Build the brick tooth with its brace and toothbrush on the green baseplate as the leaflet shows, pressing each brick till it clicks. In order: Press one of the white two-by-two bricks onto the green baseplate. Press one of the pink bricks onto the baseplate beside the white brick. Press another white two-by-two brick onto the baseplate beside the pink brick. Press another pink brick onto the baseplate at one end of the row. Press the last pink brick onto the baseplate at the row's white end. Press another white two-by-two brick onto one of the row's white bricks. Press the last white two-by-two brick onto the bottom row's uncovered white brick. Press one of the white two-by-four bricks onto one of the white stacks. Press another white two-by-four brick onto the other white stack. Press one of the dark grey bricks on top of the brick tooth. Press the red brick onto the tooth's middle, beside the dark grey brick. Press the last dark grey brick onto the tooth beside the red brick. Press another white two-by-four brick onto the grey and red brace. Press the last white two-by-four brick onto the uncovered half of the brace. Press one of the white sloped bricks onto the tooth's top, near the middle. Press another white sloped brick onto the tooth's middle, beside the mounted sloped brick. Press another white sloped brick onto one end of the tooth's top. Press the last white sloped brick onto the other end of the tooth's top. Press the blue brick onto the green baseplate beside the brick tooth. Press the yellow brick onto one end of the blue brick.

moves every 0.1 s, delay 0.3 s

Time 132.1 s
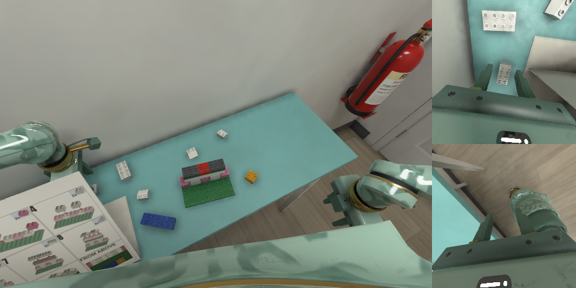C557 R579642282500600501512501401048e635546260 L402645303501600500533500406049e368556248 E491557

hold
hold
hold
L501508498500499500500
L501515497
L501518497
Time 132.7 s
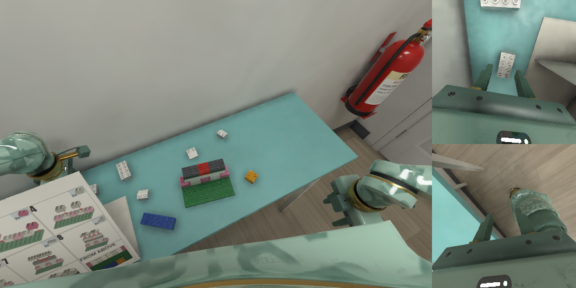C557 R579642282500600501512501401048e635546260 L399647301500600500533500406049e368556246 E491557

L501515499
L500510500
L500505500
hold
hold
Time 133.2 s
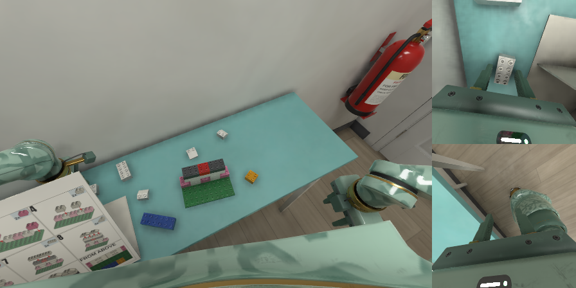C557 R579642282500600501512501401048e635546260 L399654300500600500534500406049e369560247 E491557

L500500500500500500460
L500500500500500500460
L500500500500500500469
hold
L501498500
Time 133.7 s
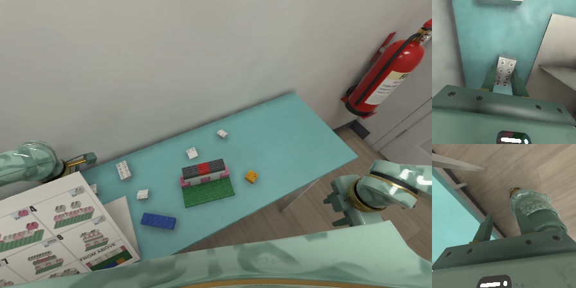C557 R579642282500600501512501401048e635546260 L399655300500600500534500406031e369560247 E491557

L506488502
L513477506
L526474513500501500500
L539476519e510496527
L547478520500502500500
L550480519500502500500
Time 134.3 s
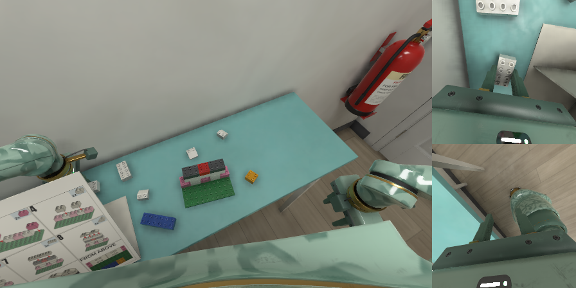C557 R579642282500600501512501401048e635546260 L405647303500600500534500406031e370558249 E491557

L551482516500502500500
L551483513500502500500
L553483511500502500500
L554484509500502500500
L554485505
